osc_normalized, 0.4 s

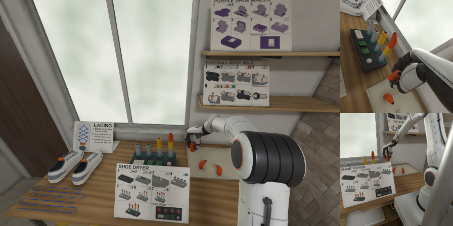R 706 57 244, 0 0 -100, 79 61 0, 27, tips 21 41 177, 33 88 178, 9 91 178, -14 61 79, -31 60 72. Base. Camera 33 163 853, 89 7 -46, 8 -100 0

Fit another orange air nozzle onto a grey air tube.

[-0.024, 0.048, 0.061, 0.000, 0.000, 0.000, 0.82, 0.000, 0.000, 0.000, 0.000, 0.000, 0.000, 0.000, 0.000, 0.000, 0.000, 0.000, 0.000, 0.000, 0.000, 0.000, 0.000, 0.000, 0.000]
